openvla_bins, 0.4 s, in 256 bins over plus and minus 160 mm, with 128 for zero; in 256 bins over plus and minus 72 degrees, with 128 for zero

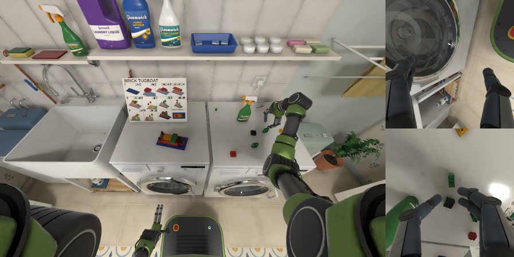R 482 -36 855, -1 63 78, 33 74 -59, 30, tips 0 -24 146, 12 23 147, -12 23 147. L -220 599 908, 0 -13 99, 0 99 13, 126, tips 0 75 145, 12 -74 147, -12 -74 147. Base. Head 0 52. Camera 1595, 0 -62 -78

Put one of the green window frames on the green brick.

135 129 131 128 128 129 60 128 128 128 128 128 128 128 128 128 128 128 128 128 128 128 255 128 128 128 128 128 128 128 128 128 128 128 128 128 128
